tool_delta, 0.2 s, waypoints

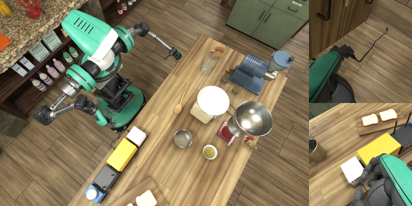R -222 1013 314, 61 71 36, 15 34 -93, 10, tips 17 29 106, 17 65 108, 7 44 74, -10 40 66, -21 39 59. L 202 1542 1181, -15 50 85, -63 -72 31, 96, tips 15 36 106, 22 -130 107, 3 -131 108, -13 -131 104, -31 -125 83. Base. Camera 2203, 1 93 37, 100 -1 0

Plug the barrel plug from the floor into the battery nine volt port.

R500501500 L500499500t501501500i478506499m523502498r500500500l500500501 B501510500
